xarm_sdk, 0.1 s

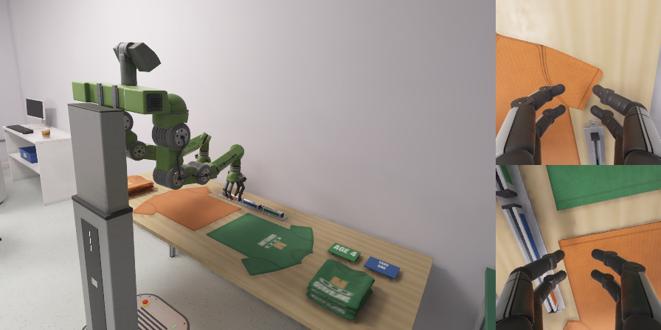R 544 -161 84, -1 0 -100, -98 17 1, 39, tips 18 -28 146, 18 28 147, -18 28 147, -18 -28 147. L 629 167 89, -1 0 -100, 98 -18 -1, 40, tips 18 28 147, 18 -28 146, -18 -28 146, -18 28 146. Base. Camera -661 -1125 733, 77 57 -29, 60 -79 6
right.set_servo_cartesian([544.1, -160.7, 84.4, 179.5, 0.0, -100.0])
right.set_gripper_position(266)
right.move_thumb(18.4, -27.6, 146.4)
right.move_index(18.4, 27.8, 146.7)
right.move_middle(-18.4, 27.8, 146.7)
right.move_ring(-18.4, -27.8, 146.7)
left.set_servo_cartesian([629.3, 167.3, 88.6, -179.5, -0.1, 79.7])
left.set_gripper_position(272)
left.move_thumb(18.4, 28.4, 146.9)
left.move_index(18.4, -27.9, 146.5)
left.move_middle(-18.4, -27.9, 146.5)
left.move_ring(-18.4, 28.0, 146.5)
base.move(0.0, 0.0, 0.0)

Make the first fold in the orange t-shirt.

right.set_servo_cartesian([554.8, -161.4, 74.6, 179.9, -0.2, -95.5])
right.set_gripper_position(270)
right.move_thumb(18.4, -28.1, 147.3)
right.move_index(18.4, 28.3, 147.0)
right.move_middle(-18.4, 28.4, 147.0)
right.move_ring(-18.4, -28.4, 147.0)
left.set_servo_cartesian([642.9, 166.8, 76.6, -179.9, 0.1, 84.7])
left.set_gripper_position(269)
left.move_index(18.4, -27.7, 146.6)
left.move_middle(-18.4, -27.6, 146.6)
left.move_ring(-18.4, 27.7, 146.6)
base.move(-0.2, -0.2, 0.0)
